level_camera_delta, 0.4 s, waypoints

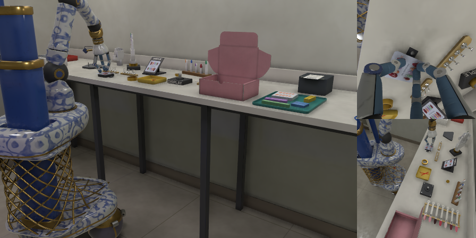R -430 313 1962, 12 98 16, 60 -20 78, 18, tips 0 -34 145, 8 4 147, -7 4 147. Base. Camera 1153, 0 30 95, 100 1 0

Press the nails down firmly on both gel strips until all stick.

R500503500500500500504t500493504i500500500m501500500
